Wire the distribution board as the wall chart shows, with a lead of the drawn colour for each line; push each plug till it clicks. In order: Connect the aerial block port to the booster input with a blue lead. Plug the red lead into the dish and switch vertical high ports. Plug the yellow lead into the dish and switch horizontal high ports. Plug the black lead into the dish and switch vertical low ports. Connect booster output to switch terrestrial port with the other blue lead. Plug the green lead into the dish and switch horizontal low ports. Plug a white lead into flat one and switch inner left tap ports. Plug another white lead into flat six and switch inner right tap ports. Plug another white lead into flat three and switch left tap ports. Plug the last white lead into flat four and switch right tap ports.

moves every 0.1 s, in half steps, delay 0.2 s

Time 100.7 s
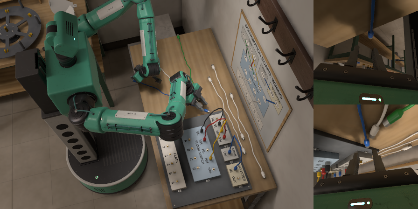C560 R530875460558575469547500588032e487792394 L435876516447576538442500419032e454777567

hold
hold
hold
hold
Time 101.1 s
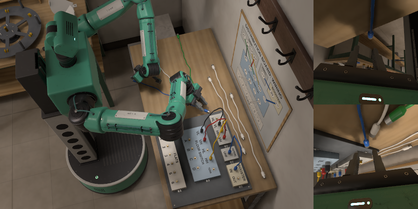C560 R530875460558575469547500588032e487792394 L435876516447576538441500419032e454777567

hold
hold
R508510501500502498493
R518524501498502498500
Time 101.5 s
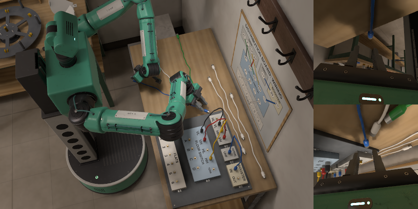C560 R530875460558575469547500588032e487792394 L435876516447576538441500419032e454777567

R518530501498502498500
R514526500498502498500
R506522499
R500520500e504510513
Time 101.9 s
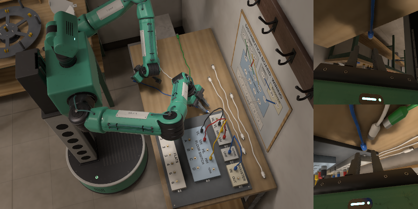C560 R533880460559575468548500588025e488795396 L436876516447576538441500419032e454777567

R498518502
R498514502
hold
hold
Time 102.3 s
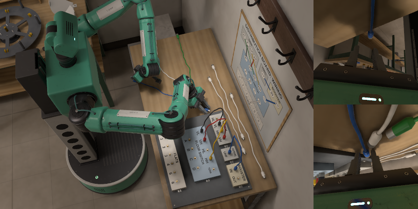C560 R535884460559574467548500588025e489797398 L435876516447576538441500419032e454777567

hold
hold
hold
hold
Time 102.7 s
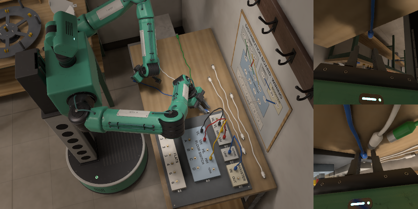C560 R534884461559574467548500588025e489798399 L435876516447576538441500419032e454777567

hold
hold
R501508496502502502475
hold
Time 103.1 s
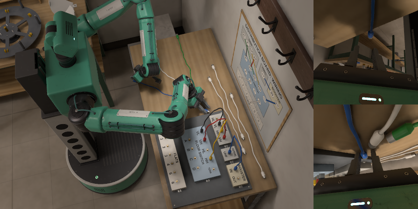C560 R534884461559573467548500588025e489798399 L435876516447576538441500419032e454777567

hold
hold
R499506494
R501498494 L500498500
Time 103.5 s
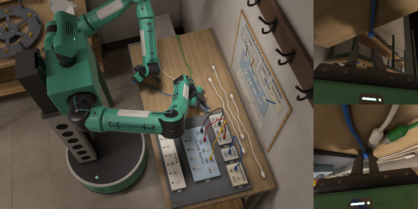C560 R535885461559574468548499587013e489798399 L435876516447576538441500419032e454777567

R505488495 L500496498
R511474498500500500500 L503494496500498500500
R515468505 L507494495500496500500
R523470508500496500500 L516496490500494500500
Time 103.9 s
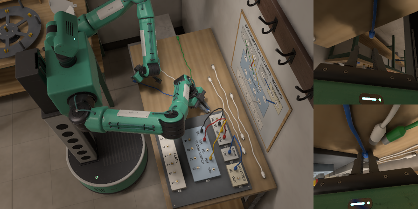C560 R535884460558574467549500587013e489797398 L436876516447576538441500419032e454777567

R531476507 L525500486500490500500
R539480506500496500500 L531500481500486500500
R543484511500494500500 L538500476500486500500e508510487
R545486511502492500500 L541500474500486500500
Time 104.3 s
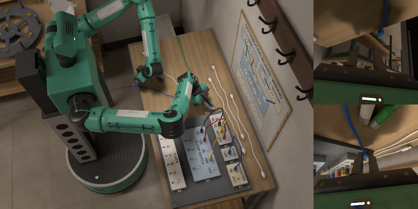C560 R541878461559574468547500588013e488795398 L440875514445575536446500416032e455778566

R543488509502492500500 L540502476500484498500e511528498
R538488506500494500500 L534502479500486498500e510542512
R531490507500496500500 L529500484500488500500
R517492507 L518500491
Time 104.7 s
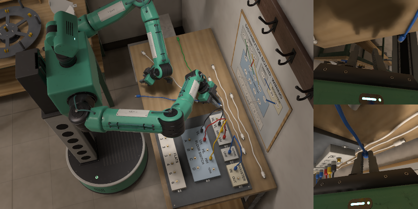C560 R551875463560575472542500591013e489795399 L449875508441575529456500410032e457781564

R504496501
hold
R500502498
hold
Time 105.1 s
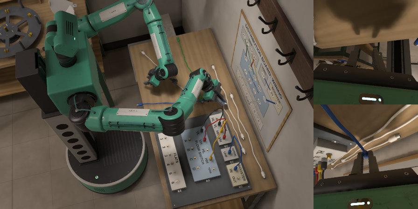C560 R556873465560575474541500591013e489795400 L453875506440575526461500408032e458785565

hold
hold
hold
hold
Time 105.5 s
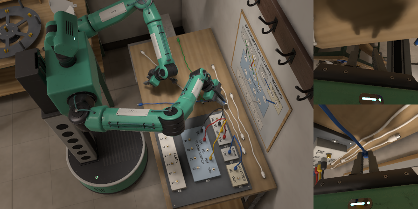C560 R556874465560575474540500591013e489795400 L453876506440575526461500408032e458785565

hold
hold
hold
hold
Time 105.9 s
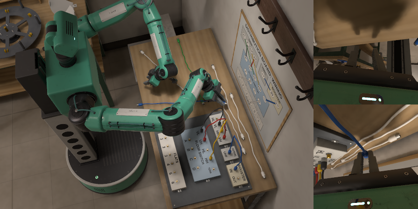C560 R556874465560575474540500591013e489795400 L453876506440575526461500408032e458785565

hold
hold
hold
hold
